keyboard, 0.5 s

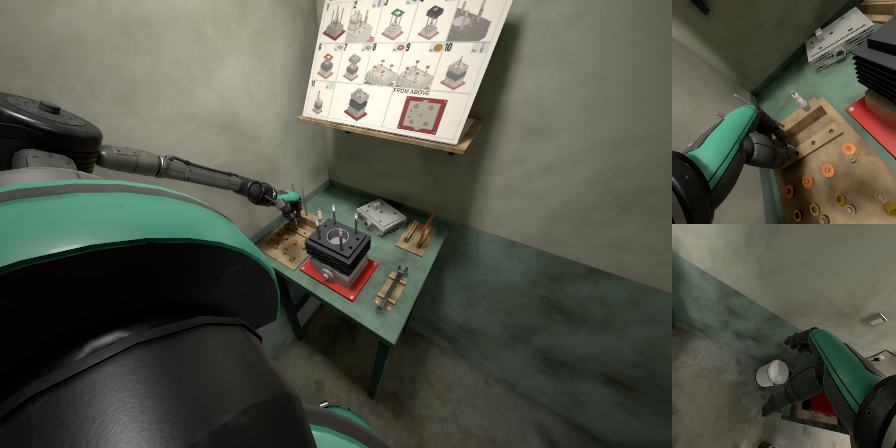R 561 149 -145, 0 100 0, 70 0 71, 96, tips 15 -12 123, 21 106 124, 4 106 125, -13 107 122, -28 104 102. L -158 489 581, 4 100 7, -61 8 -79, 0, tips 15 -37 125, 16 -56 126, 6 -44 68, -10 -41 60, -22 -41 54. Base. Head 45 39. Camera 553, -3 67 75, 100 4 0

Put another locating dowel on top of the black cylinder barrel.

L> d42 r57 s57 i2 e17 j2 index 0 1 -1 little 0 0 1
